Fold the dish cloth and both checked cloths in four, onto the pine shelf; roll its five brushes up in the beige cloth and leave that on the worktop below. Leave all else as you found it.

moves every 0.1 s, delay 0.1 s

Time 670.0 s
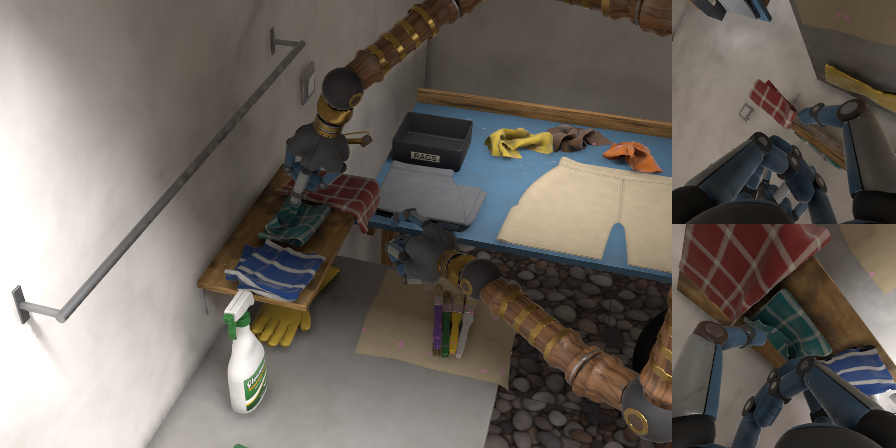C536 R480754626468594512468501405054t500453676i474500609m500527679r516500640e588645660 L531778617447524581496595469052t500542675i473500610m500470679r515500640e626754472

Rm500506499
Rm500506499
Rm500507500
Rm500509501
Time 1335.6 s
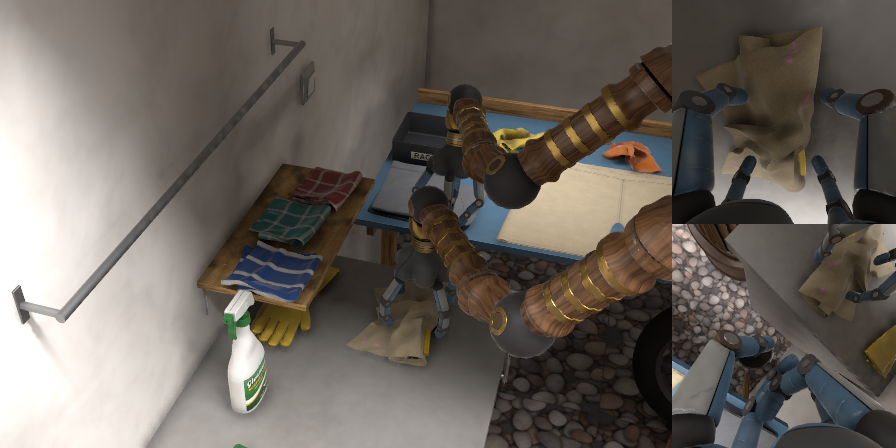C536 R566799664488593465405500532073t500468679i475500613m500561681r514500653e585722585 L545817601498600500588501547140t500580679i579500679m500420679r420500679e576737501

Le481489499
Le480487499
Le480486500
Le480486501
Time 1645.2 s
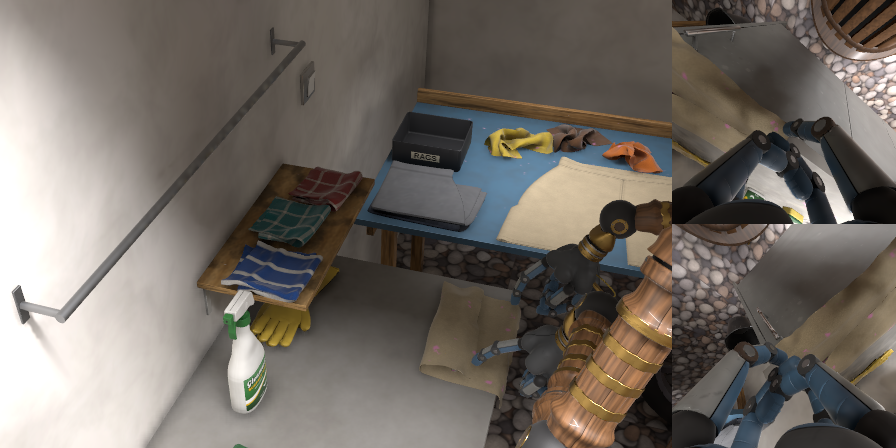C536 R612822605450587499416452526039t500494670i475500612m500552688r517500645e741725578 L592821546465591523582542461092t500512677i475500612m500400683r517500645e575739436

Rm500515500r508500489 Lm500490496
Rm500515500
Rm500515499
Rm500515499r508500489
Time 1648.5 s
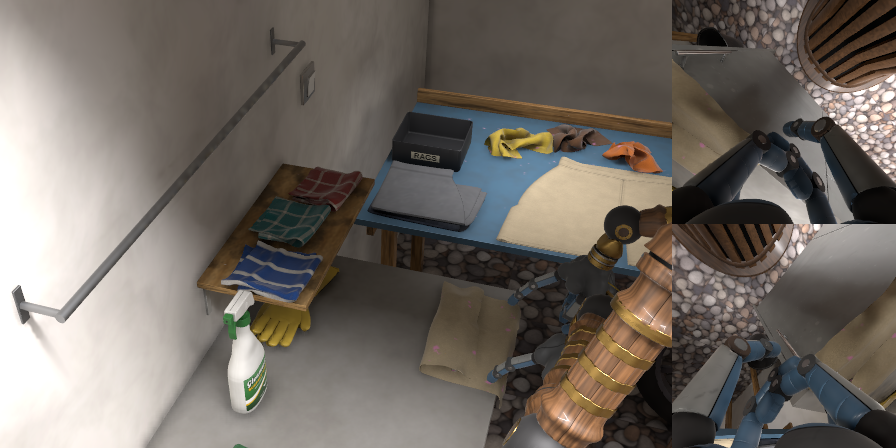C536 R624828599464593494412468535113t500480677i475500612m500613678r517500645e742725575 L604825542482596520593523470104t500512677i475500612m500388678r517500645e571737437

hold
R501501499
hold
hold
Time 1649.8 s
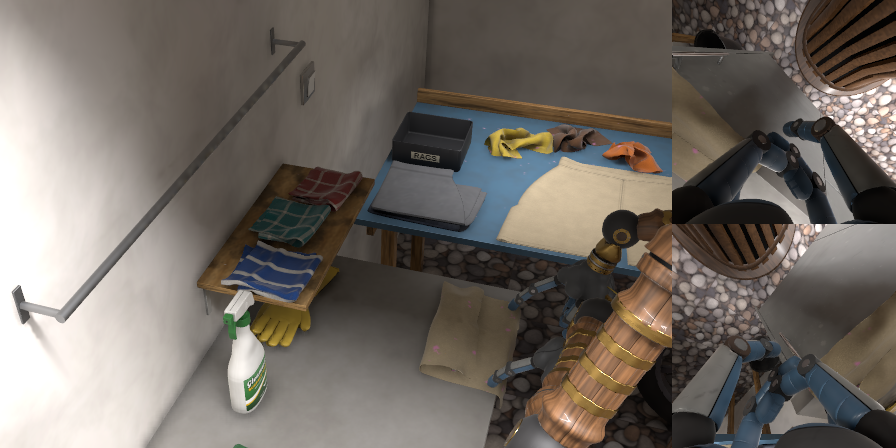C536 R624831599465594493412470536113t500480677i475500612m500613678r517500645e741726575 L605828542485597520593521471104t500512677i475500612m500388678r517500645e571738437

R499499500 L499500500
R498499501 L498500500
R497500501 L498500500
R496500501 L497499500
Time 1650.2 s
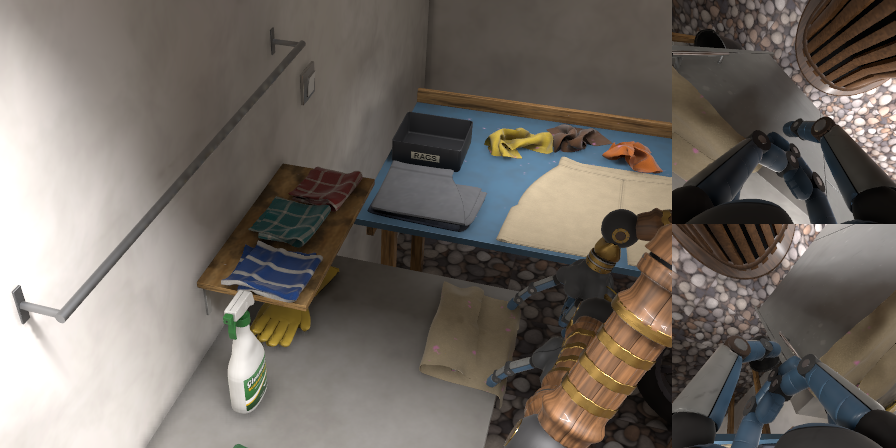C536 R624831599465594493412470536113t500480677i475500612m500613678r517500645e740726575 L605828542485597520593521471104t500512677i475500612m500388678r517500645e571738437

R495500501 L497499501
R494500501 L496500501
R495499501 L496500501
R495499501 L496500501
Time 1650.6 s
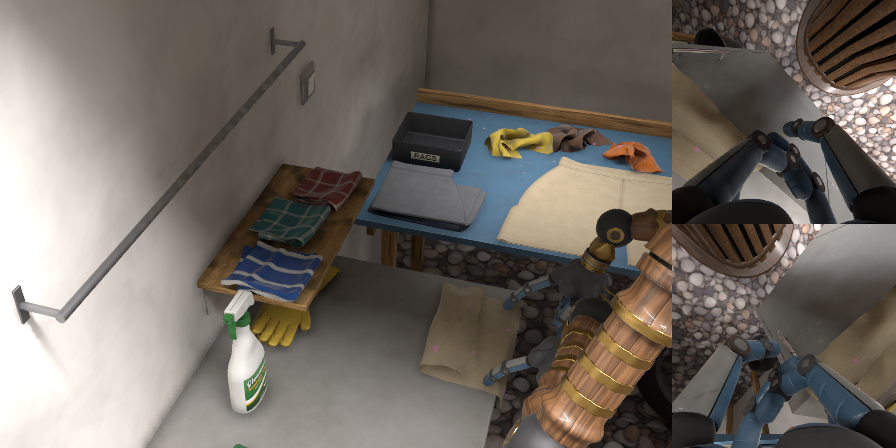C536 R621831600465594493412470536113t500480677i475500612m500613678r517500645e739728575 L603828543485597520593521471104t500512677i475500612m500388678r517500645e571737437

R495500501 L497500501
R496500501 L497499500
R497499501 L498499500
R498499501 L499500500
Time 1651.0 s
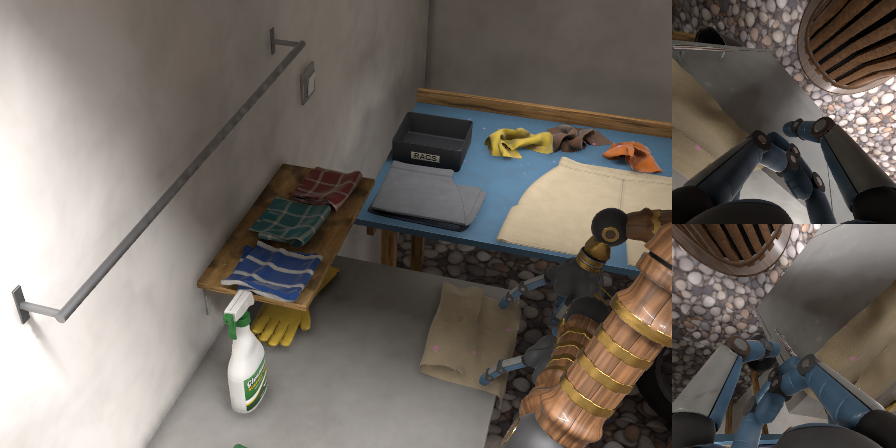C536 R619831601465594493412470536113t500480677i475500612m500613678r517500645e737729576 L601828544485597520593521471104t500512677i475500612m500388678r517500645e570737437

R499500500 L500500500
hold
hold
hold
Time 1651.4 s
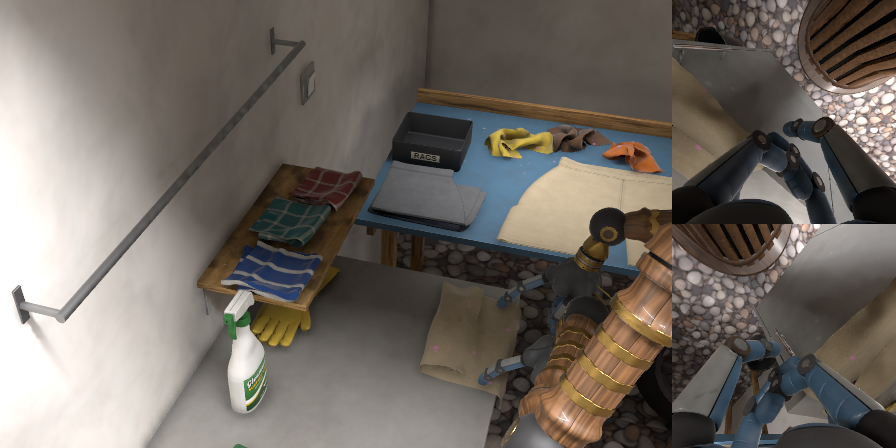C536 R618831601465594493412470536113t500480677i475500612m500613678r517500645e736730576 L601828544485597520593521471104t500512677i475500612m500388678r517500645e570737437

R502498499 L501498499
R503497499 L502497499
R504496498 L503497498
R504496498 L503497498
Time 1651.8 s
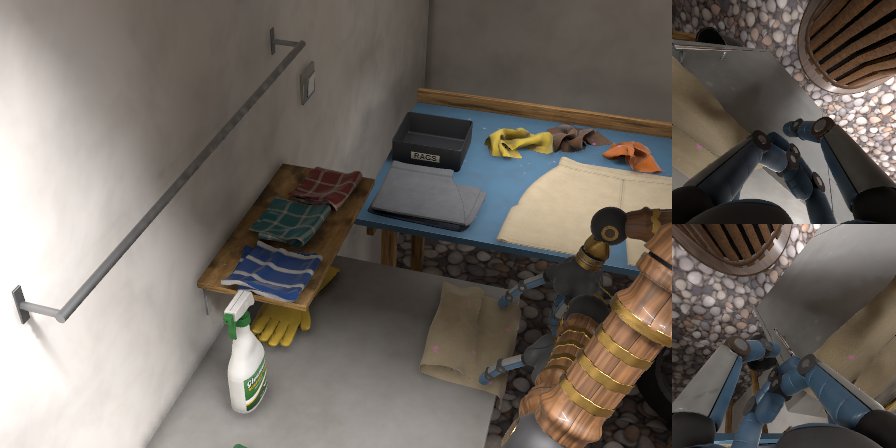C536 R619830601465594493412470536113t500480677i475500612m500613678r517500645e737729576 L601827544485597520593521471104t500512677i475500612m500388678r517500645e570737437

R505497498 L503496499
R505497498 L504497499
R506498498 L505498498
R507499497 L505499498
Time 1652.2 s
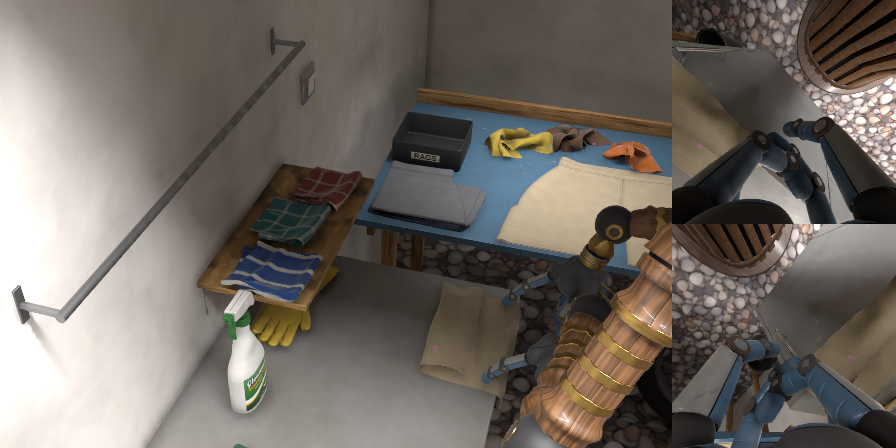C536 R621829600465594493412470536113t500480677i475500612m500613678r517500645e738728575 L602826543485597520593521471104t500512677i475500612m500388678r517500645e570737437

R508500497 L506500498
R508501497 L506501498
R506502498 L505502498
R504502499 L504502498
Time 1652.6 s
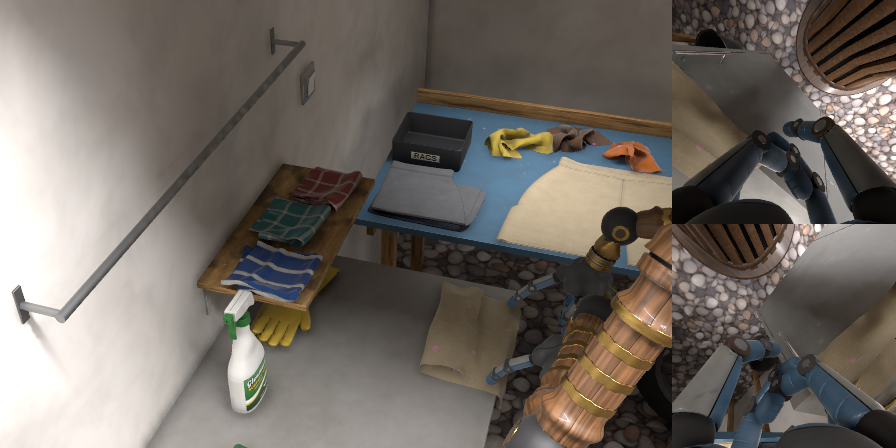C536 R624829599465594493412470536113t500480677i475500612m500613678r517500645e741726574 L604826542485597520593521471104t500512677i475500612m500388678r517500645e571737437

R502503499 L502503499
R501503499 L501504499
R501503499 L501504499
R501503499 L501503500
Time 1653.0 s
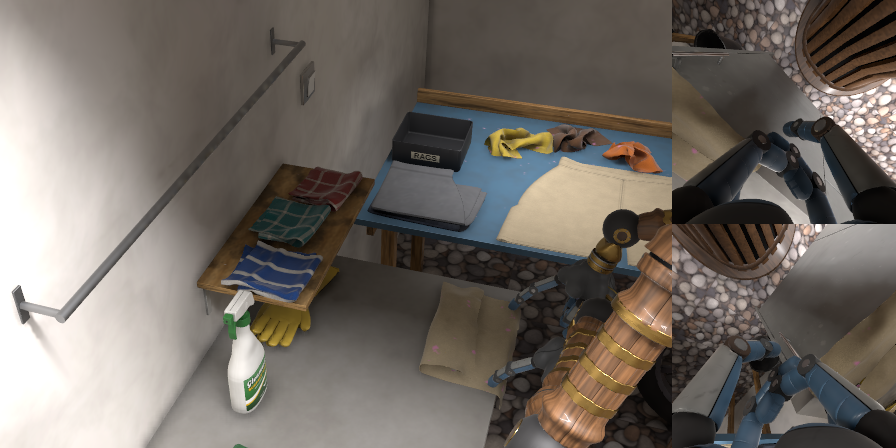C536 R625831599465594493412470536113t500480677i475500612m500613678r517500645e741726574 L605828542485597520593521471104t500512677i475500612m500388678r517500645e571738437

hold
R501501500
hold
Rm500499500 L500500499
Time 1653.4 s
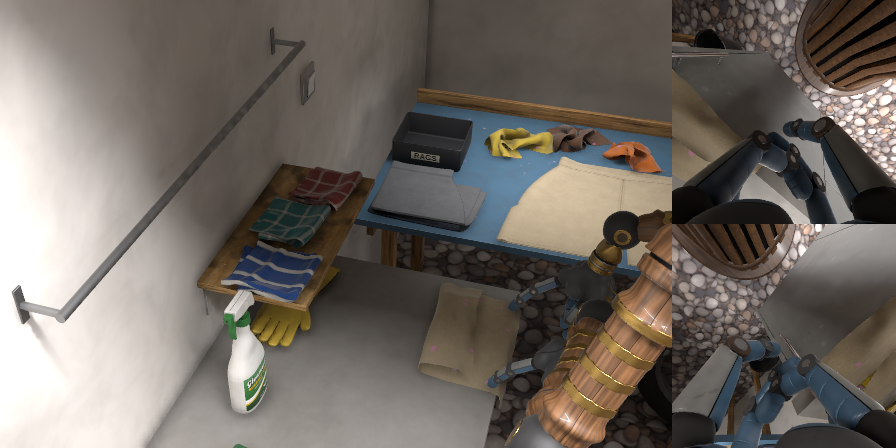C536 R625831599465593493412469536114t500480677i475500612m500614677r517500645e741726574 L606829542484597520593521471105t500512677i475500612m500387677r517500644e571738437

hold
hold
R500500499
R500501499 L500501499
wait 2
L500500500
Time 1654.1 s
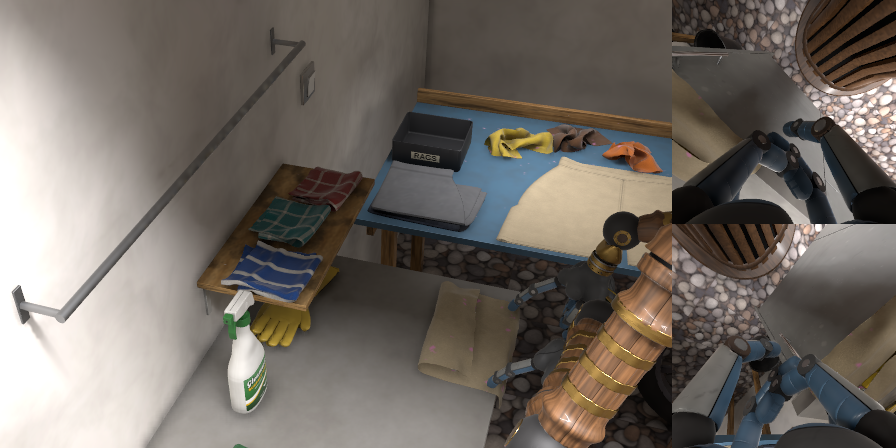C536 R625832599465593494412469536115t500480677i475500612m500614677r517500645e741726574 L605829542484597520593521471106t500512677i475500612m501386677r517500645e571738437

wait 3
R499500500 L500500500
R498501500 L499501500
R498501500 L498501500
R498501501 L498501500
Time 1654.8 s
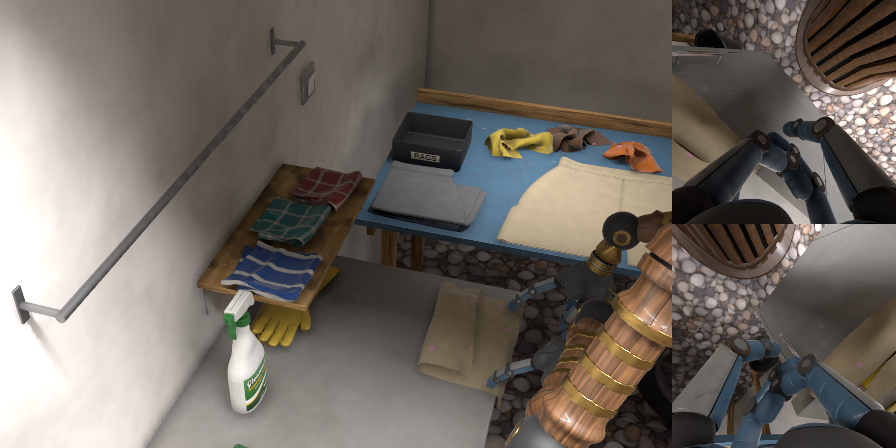C536 R624832599465593494412469536115t500480677i475500612m500615677r517500645e740726574 L605829542484597520593521471106t500512677i475500612m501386677r517500644e571738437

R497501501 L497501501
R496501501 L497501501
R495501501 L497501500
R495501501 L497500500
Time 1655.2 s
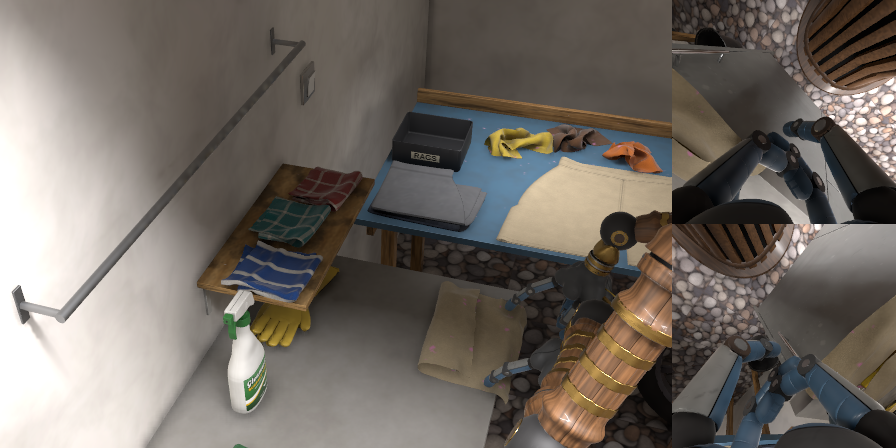C536 R623832599464593494412469536115t500480677i475500612m500615676r517500645e739727575 L604829543484597520593522471106t500512677i475500612m501386677r517500644e571738437

R496501501 L497500501
R496500501 L497501501
R496500501 L497501501
R496500501 L497500500
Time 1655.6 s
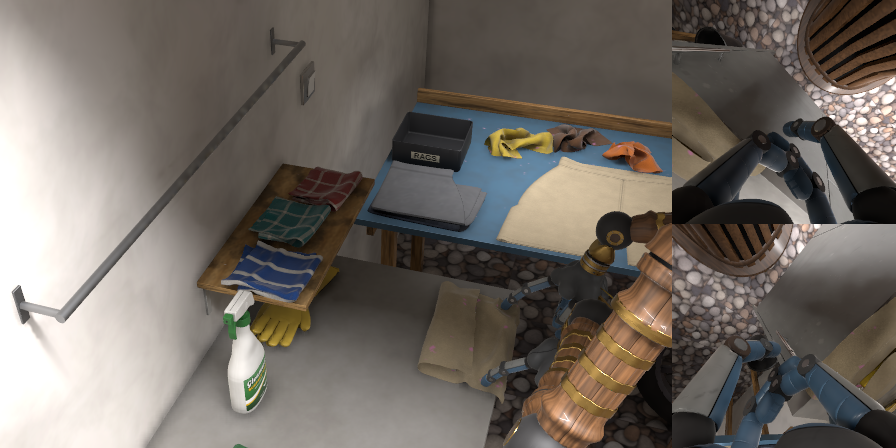C536 R621832600464593494412469536115t500480677i475500612m501615676r517500645e738728575 L602829543484597520593521471106t500512677i475500612m501386677r517500644e571737437

R496501501 L498500500
R496501501 L498500501
R498500501 L498500501
R499500501
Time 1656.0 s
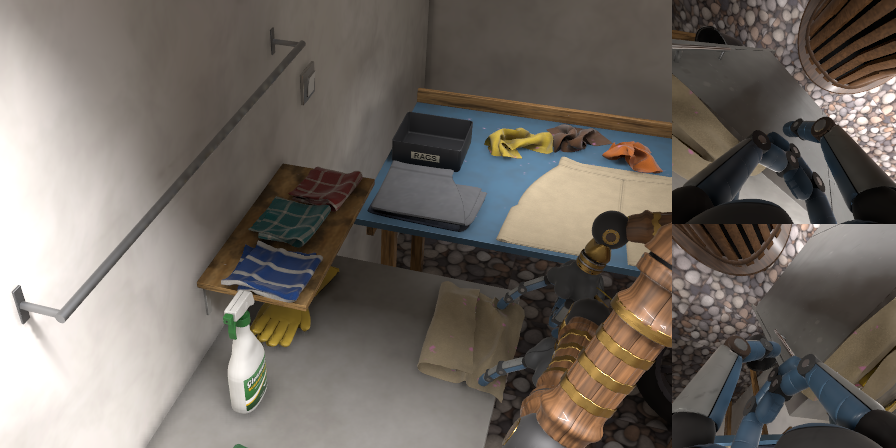C536 R619832601464593494412469536116t500480677i475500612m501615676r517500645e736730575 L601829543484597520593522471107t500512677i475500612m501386677r517500645e570737437

R499500500
L500501500
hold
hold
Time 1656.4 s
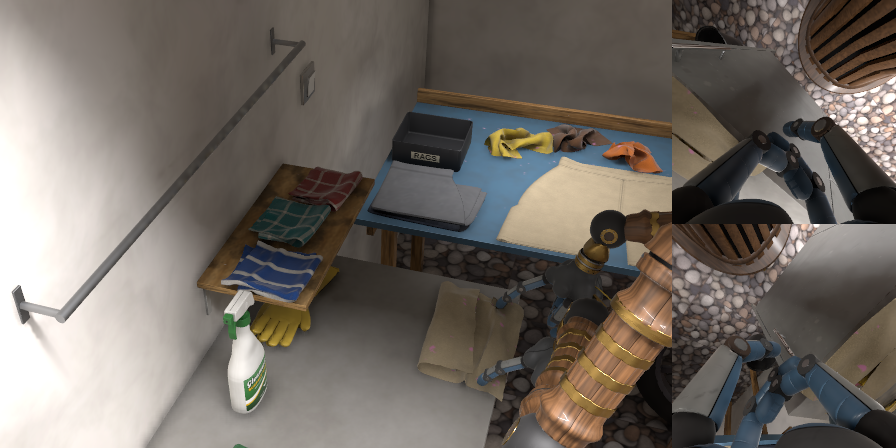C536 R618832601465593494412469536115t500480677i475500612m501615676r517500645e736730576 L601829544484597520593522471107t500512677i475500612m501385677r517500645e570737437

hold
R501496499 L501495499
R502491498 L502490499
R501491498500500500500 L501490499500499499500
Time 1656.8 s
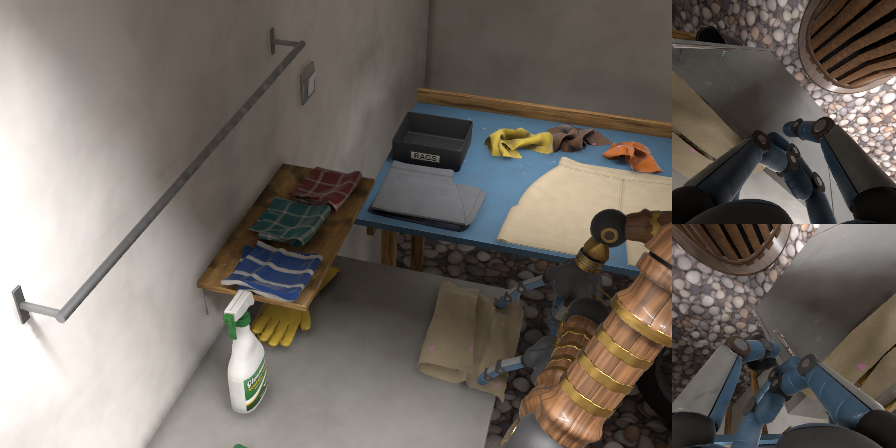C536 R618831601465593494412469536114t500480677i475500612m500614677r517500645e736730575 L601828544484597520593521471106t500512677i475500612m500387677r517500644e570737437

R501493498500501501500 L501493499501499500500
R499495498500502503500 L501495500501498502500
R498497499501503505500 L500497501502497503500
R496498500501503506500 L497498502502497503500
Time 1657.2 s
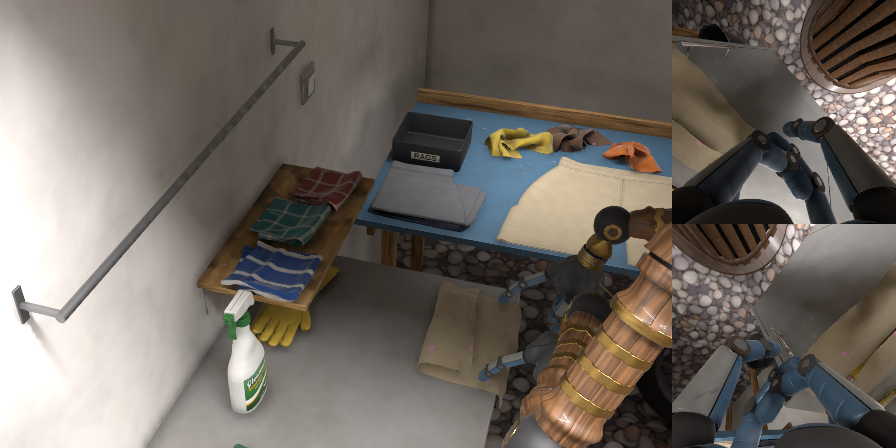C536 R618828600462592494414467538113t500480677i475500612m500613677r517500645e738728574 L601825544482596521594523474105t500512677i475500612m500387677r517500644e570737436

R495499501501503506500 L496498502502497503500
R494500501500503506500 L495499502502496504500
R493500501500504507500 L494500502502496504500
R493500502500504507500 L493502502502497504500
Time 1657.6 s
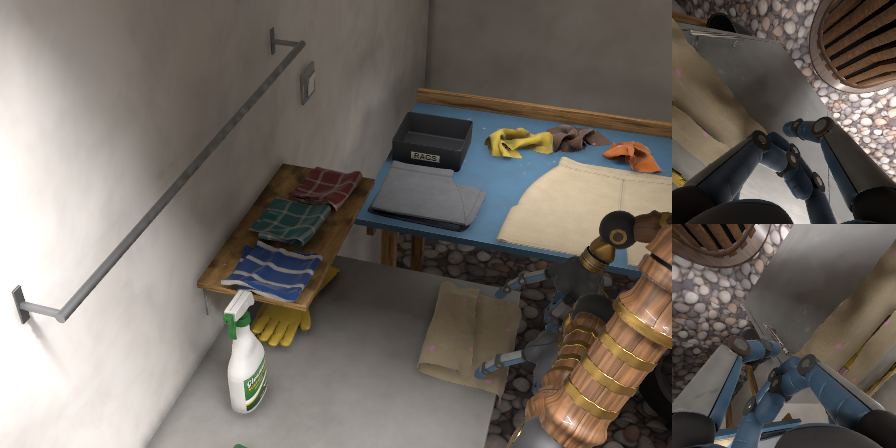C536 R615828601454589497419459542113t500480677i475500612m500613677r517500645e739727572 L598824545476595523594528480105t500512677i475500612m500387677r517500644e572738436

R494501504500503506500 L492503501502497504500
R494503506500503506500 L491504500502497503500
R494503507500503506500 L490505500502497503500
R495503507500503505500 L490506500502497503500
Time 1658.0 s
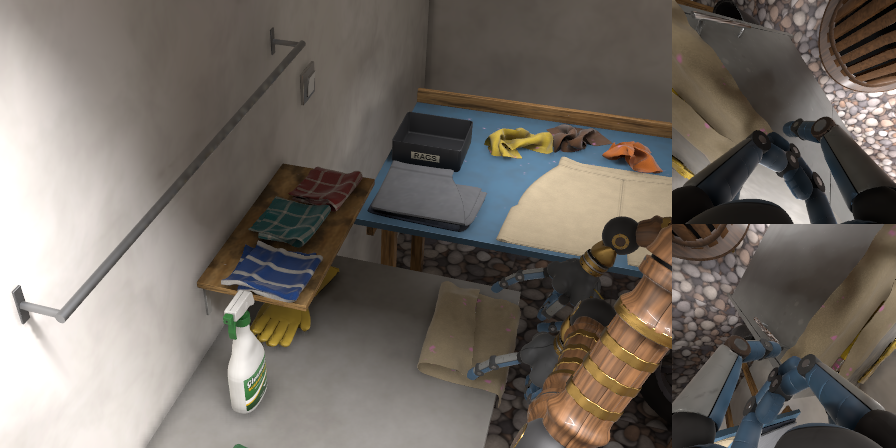C536 R612828603446584500425452545113t500480677i475500612m500613677r517500645e739727570 L595826546471593524593533484105t500512677i475500612m500387677r517500644e573738436

R496503507500503505500 L491506499501497503500
R497503506500502504500 L492505499501498502500
R497502505500502503500 L493504500501498502500
R498501503 L496502500
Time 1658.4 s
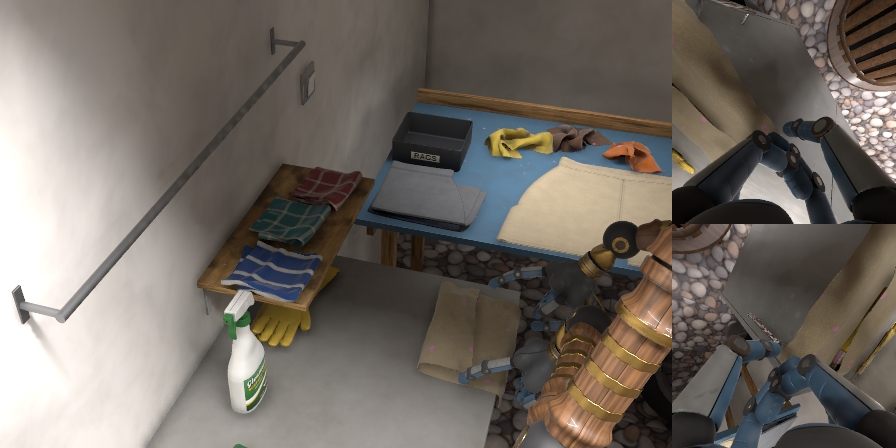C536 R609830606440580502430447549113t500480677i475500612m500613677r517500645e739728572 L589829546466591524592537489105t500512677i475500612m500387677r517500644e574739436

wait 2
L501500499
hold
R501498499501497500500 L501498500500502500500e494497502
R501496498503494499500 L501496500499505500500
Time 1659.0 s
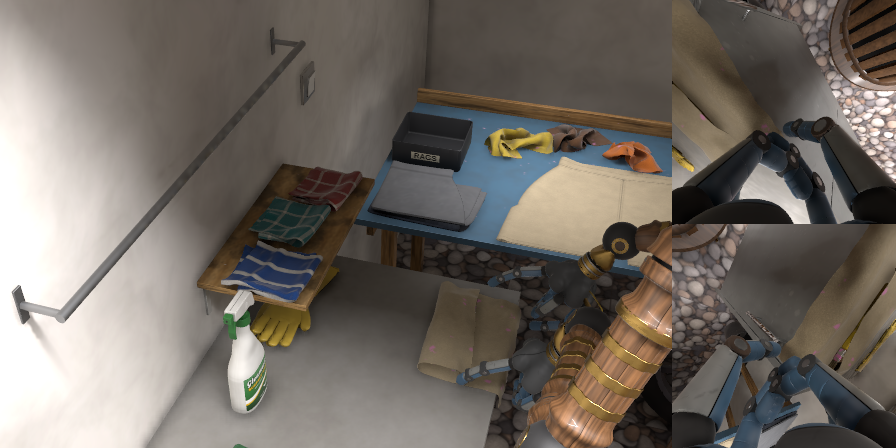C536 R609830607440580502431446549113t500480677i475500612m500613677r517500645e738728572 L589829546465591524592538490105t500512677i475500612m500387677r517500644e574739436

R501495497504492499500 L501495500498507501500
R501495497504491499500 L501495500498507501500
R501495497505491499500 L502494500498508501500
R501494497506490499500 L502494500498509501500
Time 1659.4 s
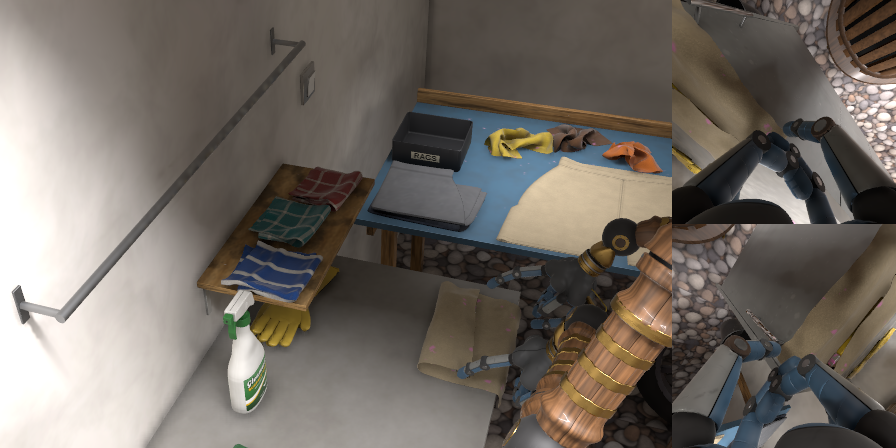C536 R609828606441581500426445538113t500480677i475500612m500613677r517500645e740727577 L589827546467591526590538481105t500512677i475500612m500387677r517500644e570737437

R501494496506488498500 L502494500498510501500
R500495496506487498500 L502494500498510502500
R500496496506487498500 L501496500498511502500
R501497497507486498500 L501497501497512502500
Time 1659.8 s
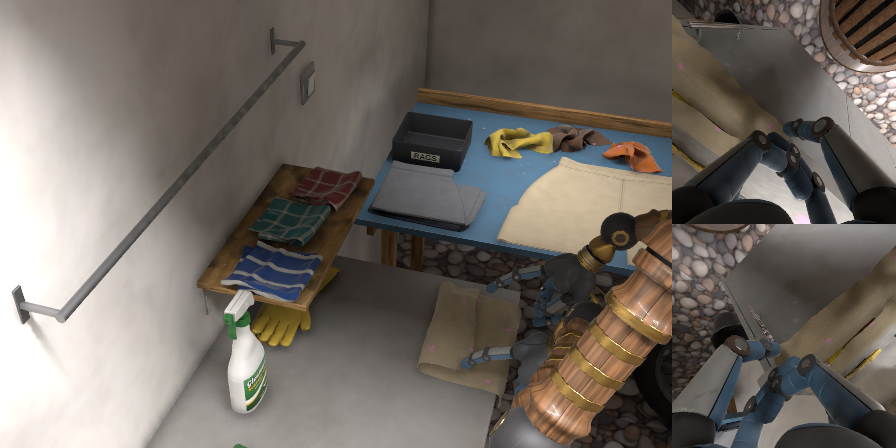C536 R609826605443582498420445522113t500480677i475500612m500613677r517500645e741725584 L590825546469591527586539468105t500512677i475500612m500387677r517500644e565734438

R502498496507487499500e501495524 L501498501497513503500
R502499496506488499500e500496522 L503499501497514504500
R501499497505489499500 L502500501497515505500
R501499496505489500500 L502500501497515505500
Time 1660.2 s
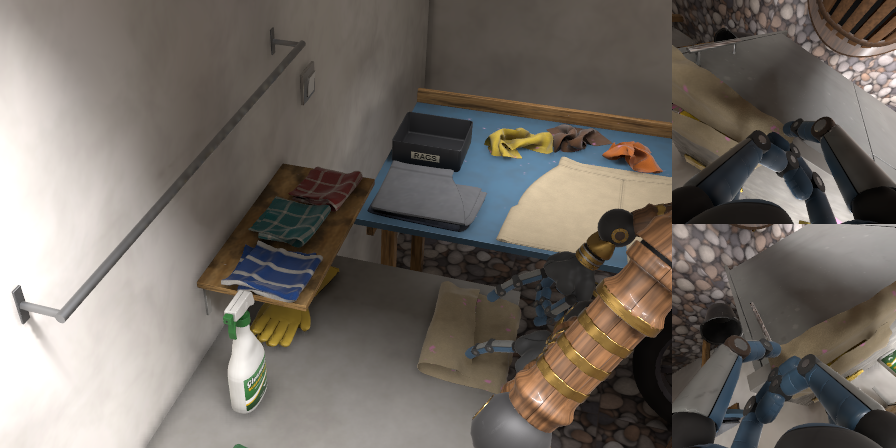C536 R609826603446584494416446497113t500480677i475500612m500613677r517500645e741724594 L590824547470591529575542448105t500512677i475500612m500387677r517500644e559730442

R501499496506489500500 L502500501497515505500
R501500496506489499500 L503501501497515505500
R501500496505490499500 L503501501497514505500
R501500497505491499500 L501501501497513505500
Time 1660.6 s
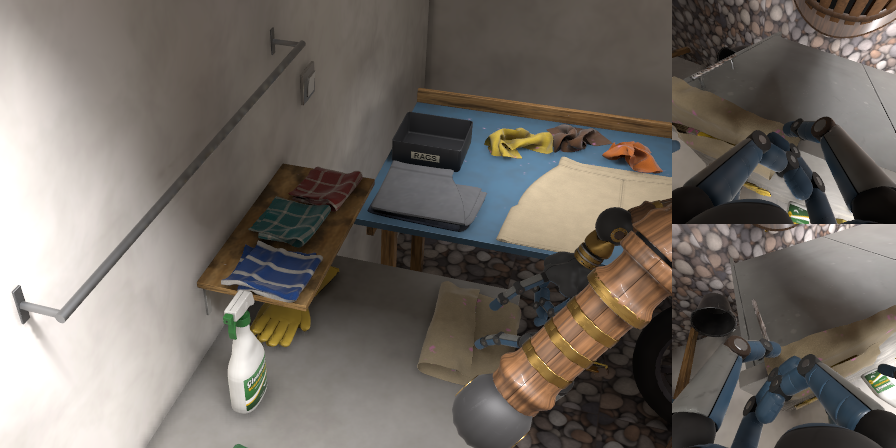C536 R609826602448585493417447480113t500480677i475500612m500613677r517500645e741723601 L591824548470590532559544432105t500512677i475500612m500387677r517500644e553727447

R502500497505491499500 L502501501498512505500
R502500497504491500500 L502501501498512504500
R501500497504492500500 L501501501498511504500
R501500498503494499500 L501501501498509503500
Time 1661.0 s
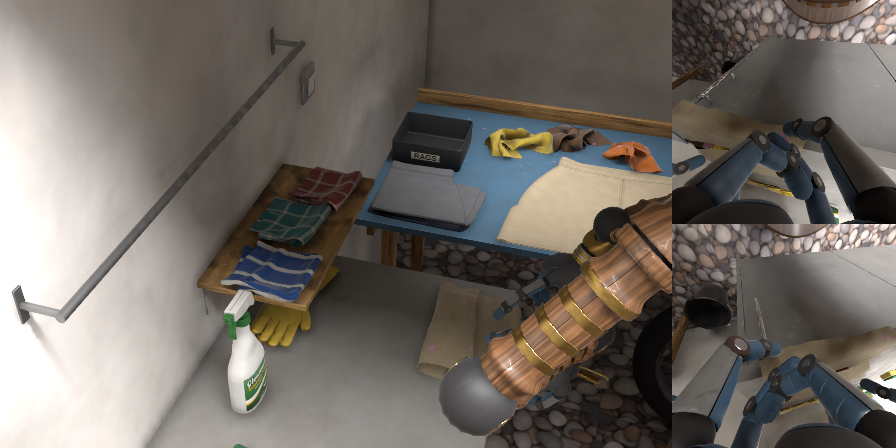C536 R610826601450586492421451464113t500480677i475500612m500613677r517500645e740722607 L592825549470589534541545420105t500512677i475500612m500387677r517500644e549724452

R500499498503495500500 L502501501498508503500e493494512
R501499498503495500500 L501501500499506502500
R501500498 L501500500500503501500
L501500499
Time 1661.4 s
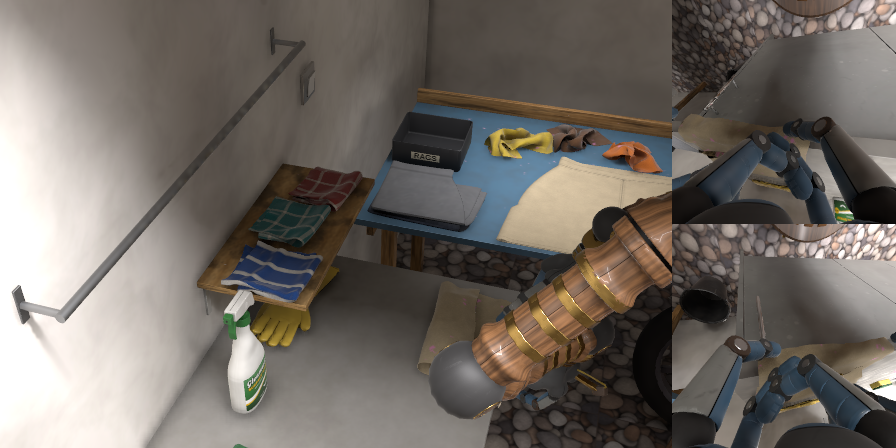C536 R610826600451587491425453453113t500480677i475500612m500613677r517500645e739721611 L592826550470588536526544414105t500512677i475500612m500387677r517500644e546721457

hold
hold
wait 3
R500499498
hold
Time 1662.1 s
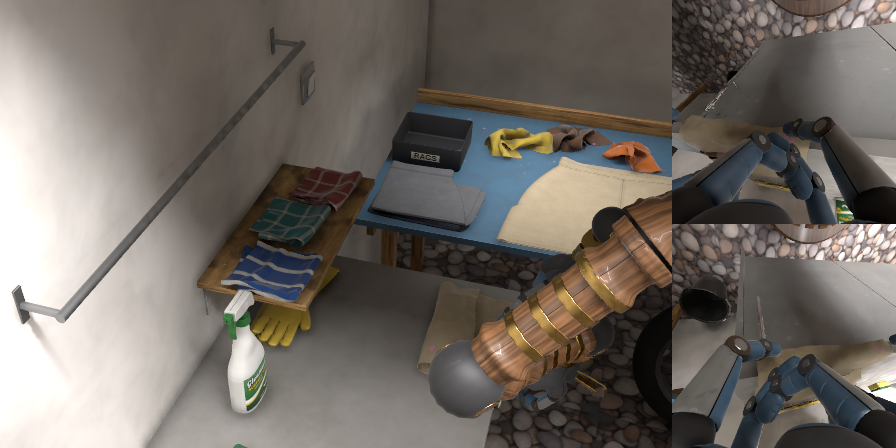C536 R610826600452587491425453453113t500480677i475500612m500613677r517500645e739721611 L592826550470588536526544414105t500512677i475500612m500387677r517500644e546721457

R501499499
hold
R501499499
Lm500504501
hold
Lm500504501
Lm500504501
Lm500504501
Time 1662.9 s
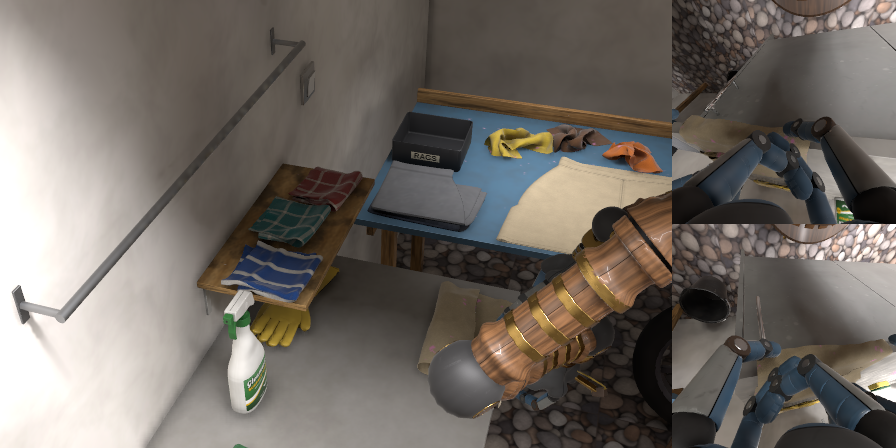C536 R610826600452587491425453453113t500480677i475500612m500613677r517500645e739721611 L592826550470588536526544414100t500512677i475500612m500392679r517500644e546721457

Lm500504500
Lm500504500
Lm500504500
Lm500505500
Lm500505500
Lm500505500
Lm500506500
Lm500506500
Rm500495501 Lm500506500
Lm500505500
Rm500495501
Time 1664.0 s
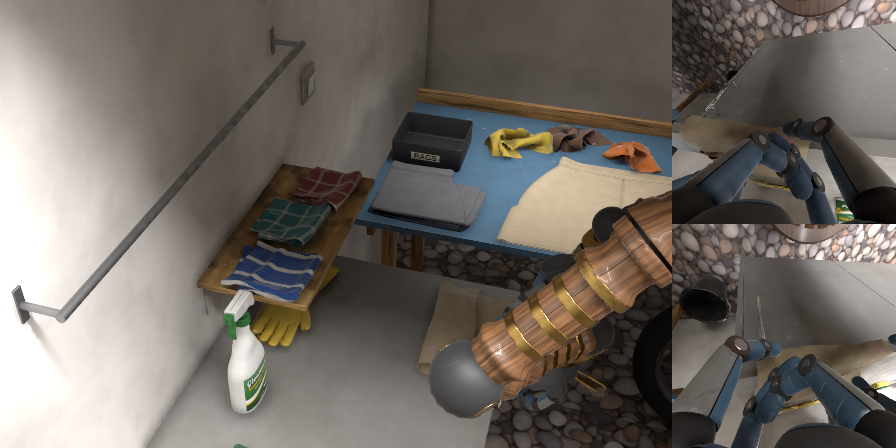C536 R610826600452587491425453453111t500480677i475500612m500611678r517500645e739721611 L592826550470588536526544414084t500512677i475500612m500408679r517500644e546721457

Rm500495501
Rm500495501
Rm500495501
Rm500495501
Rm500495500
Rm500496500
Rm500496500
Rm500495500
hold
Rm500495500
R500501499m500495500 L501500499499500500500
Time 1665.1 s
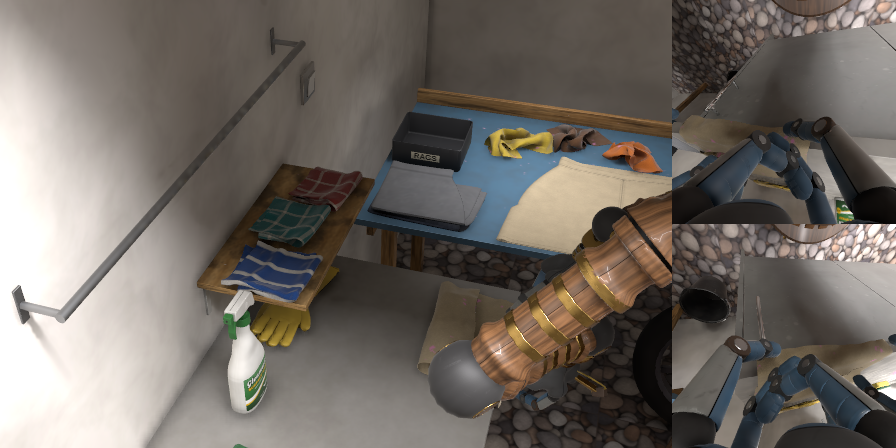C536 R610826600452587491425453453096t500480677i475500612m500596679r517500645e739721611 L592826550470588536526544414082t500512677i475500612m500410679r517500644e546721457

R500503499501499499500m500495500 L501503499
R500505498501499498500 L501505500498500499500
R500506498501500498500 L501507500497500499500
R500507498501500498500 L501508499497499499500
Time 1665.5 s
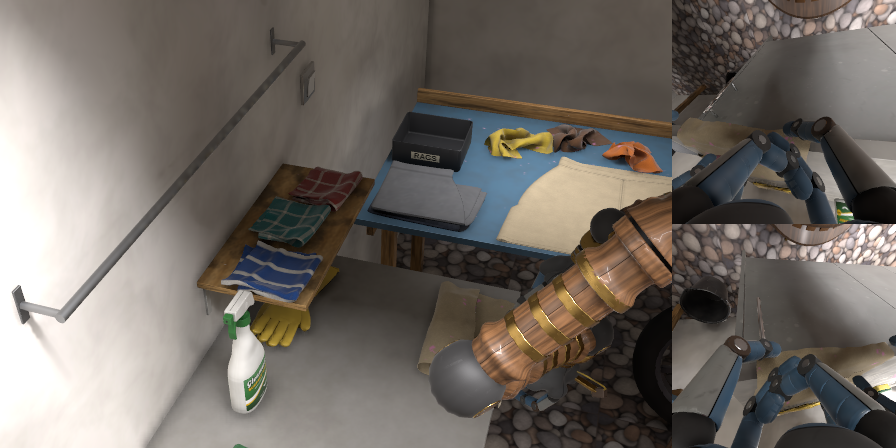C536 R610828600453588491425455452090t500480677i475500612m500590679r517500645e737722611 L592827550471589535526542413082t500512677i475500612m500410679r517500644e546722458

R500508498502499498500 L501508499497499499500
R500507497502499498500 L501506499497500499500
R500505498501500498500 L501505499498500499500
R501503498501500498500 L501504499499499499500
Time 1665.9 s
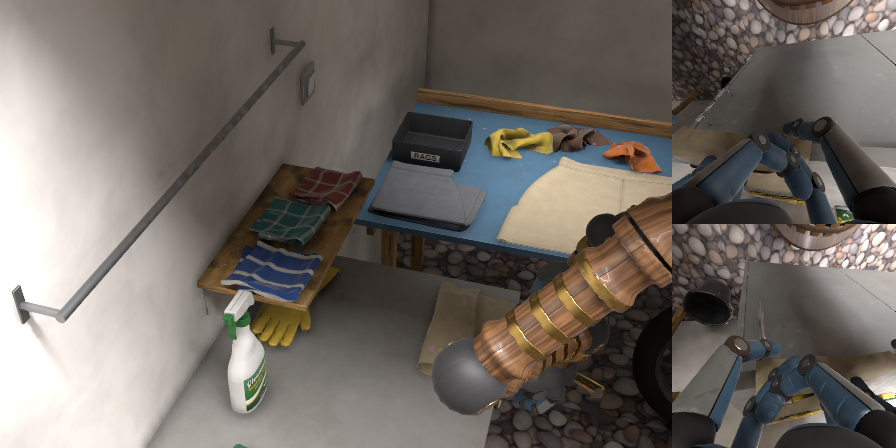C536 R610831599455589493424458450090t500480677i475500612m500590679r517500645e735725610 L592830550472591531527538412082t500512677i475500612m500410679r517500644e547723460

hold
R501501499 L500502499499500500500
hold
R500501499m501498500
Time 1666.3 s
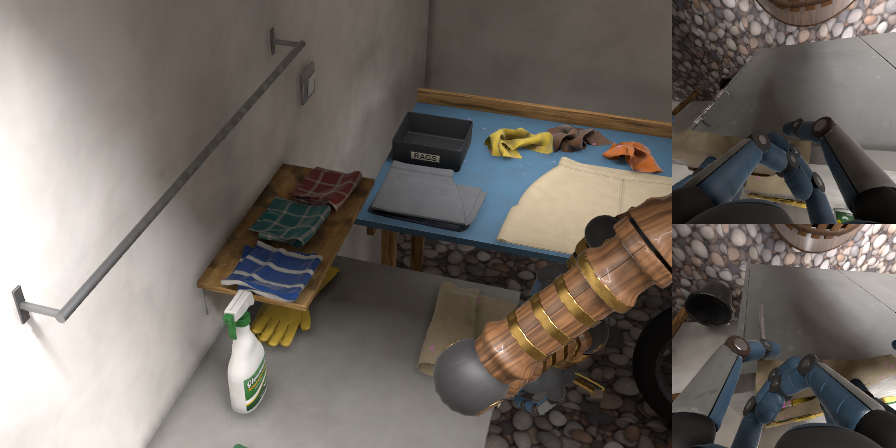C536 R610832599457590493423459450092t500480677i475500612m499592679r517500645e735725609 L592831550472591530528537411085t500512677i475500612m500407678r517500644e548724460

hold
L500501499
hold
R500501499500501499500 L500501500498499499500
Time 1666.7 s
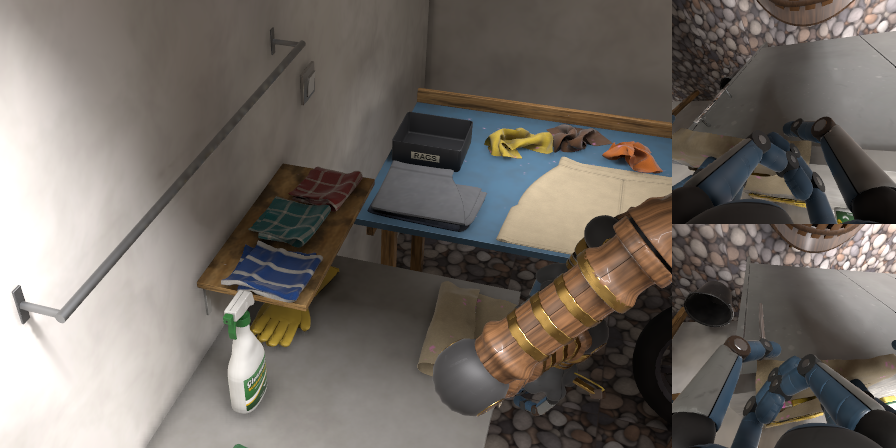C536 R610832599456590493424459450092t500480677i475500612m499592678r517500645e735725609 L592831550472591530527538411085t500512677i475500612m500407678r517500644e548724460

R498501499500502499500 L499501501498498499500
R497501499501502499500 L498502501499497500500
R496501498501503499500 L497502501499496500500
R496501498501503499500 L497502502498496500500
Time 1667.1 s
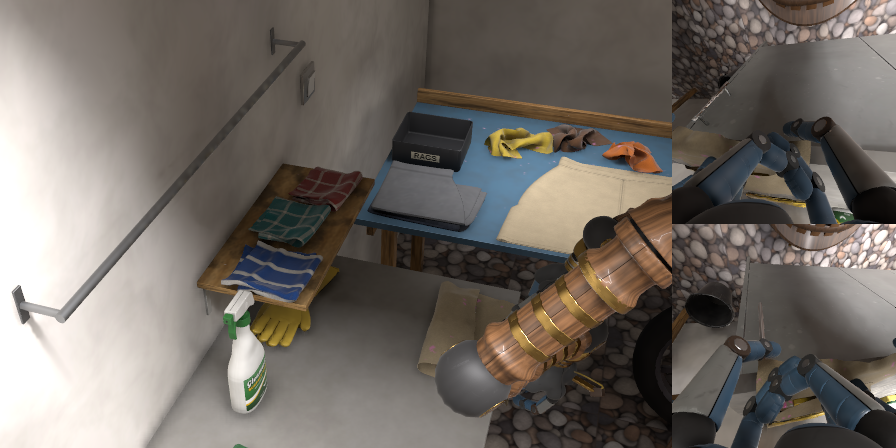C536 R608832599456590494422459452092t500480677i475500612m500592678r517500645e734726608 L592832551471591529530538412085t500512677i475500612m500407678r517500644e548724460

R496501499501504499500 L497501502498496499500
R496501499500504499500 L497501502498495499500
R496500499500503499500 L497502502499495500500
R496500499501503499500 L497502502499496500500
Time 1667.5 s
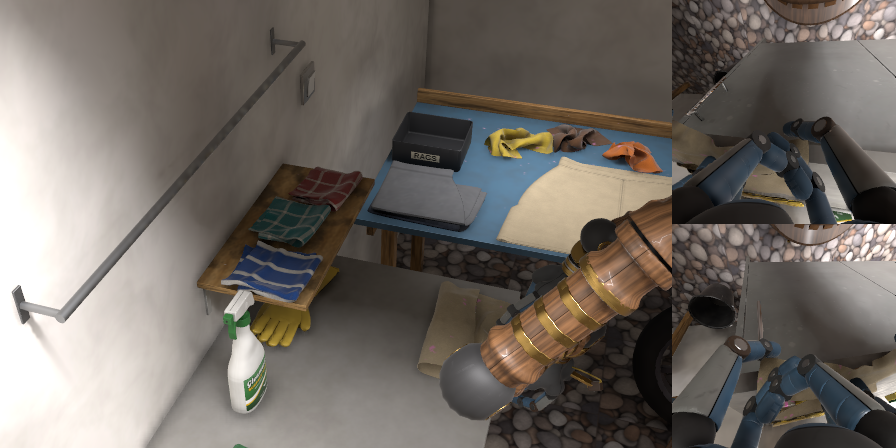C536 R607832599456590496420459456092t500480677i475500612m500592678r517500645e733728604 L591831552470591527535537414086t500512677i475500612m500406678r517500644e550726460

R496501499501504499500 L497501501498496499500
R497501499 L498501501498497499500
R498500499501502499500 L498502500498497500500e501501505
hold
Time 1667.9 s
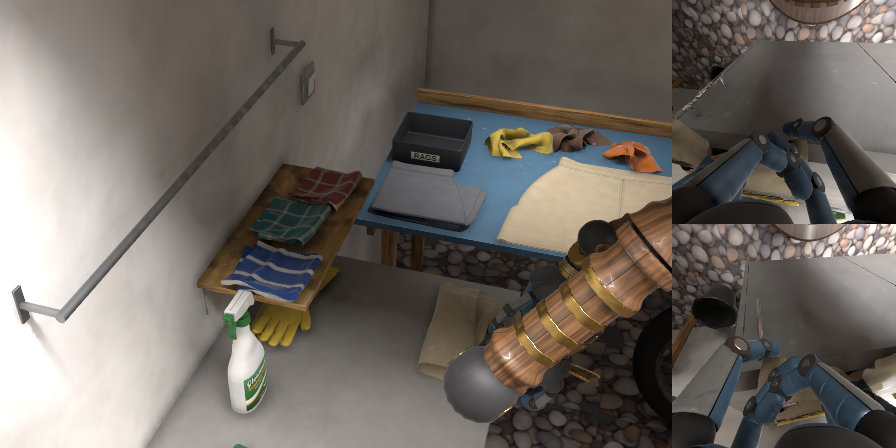C536 R605832599456590498418459460092t500480677i475500612m500592678r517500645e732730601 L590831553469591526539537416086t500512677i475500612m500406678r517500644e552727460

hold
L500501499499500499500
hold
Lm500504501
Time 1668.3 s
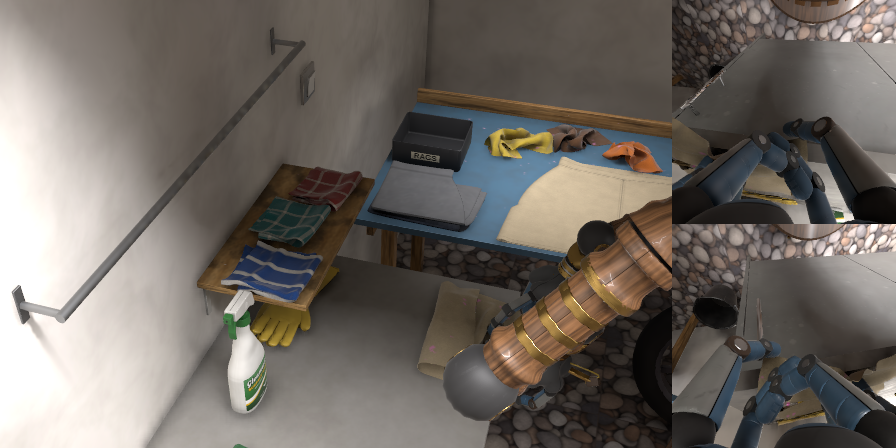C536 R604832599456590499418459460092t500480677i475500612m500592678r517500645e732730600 L589832553468591526540538416086t500512677i475500612m500406678r517500644e552727461

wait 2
L500502499
L500503499500499500500
L500505499501499502500
L499506499502500503500
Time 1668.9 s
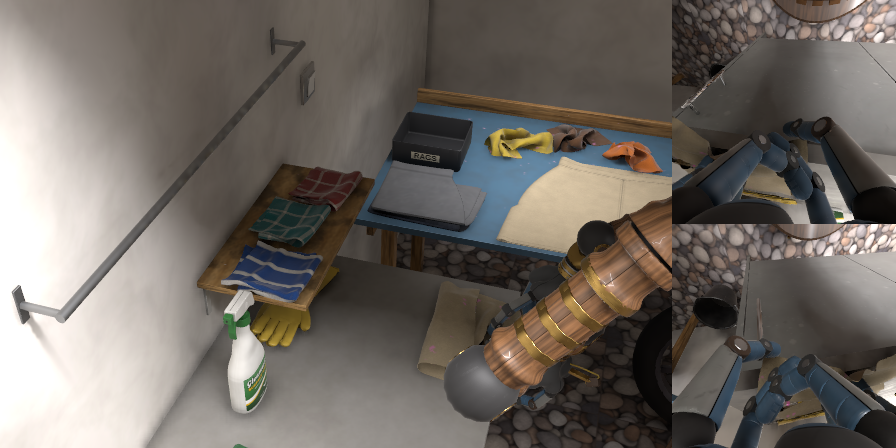C536 R604832599456590499418459460092t500480677i475500612m500592678r517500645e732730600 L589832554467591527540539417086t500512677i475500612m500406678r517500644e552727461

L499506499503501503500
L498504499502503502500
L497503499500505501500
L497502498499507500500
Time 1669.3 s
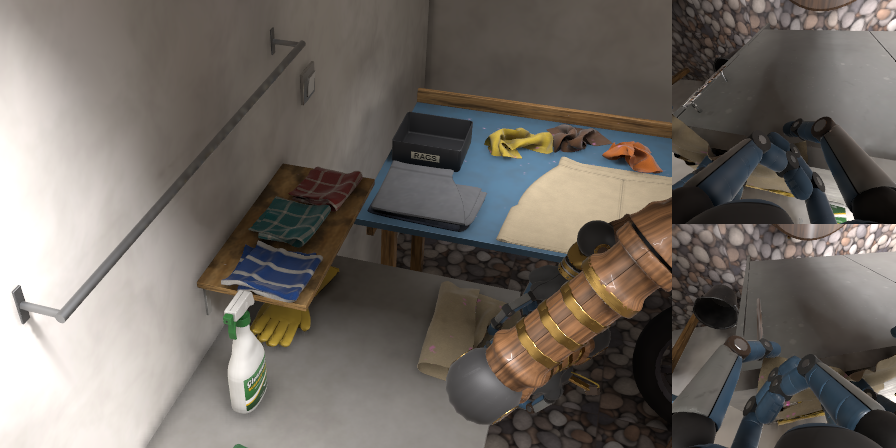C536 R604832599456590499418459461092t500480677i475500612m500592678r517500645e732730600 L588833554464587532536545418086t500512677i475500612m499406678r517500644e553728460

L496501498499508500500
L495501498499507500500
L495501497499507500500
L495501496499507501500
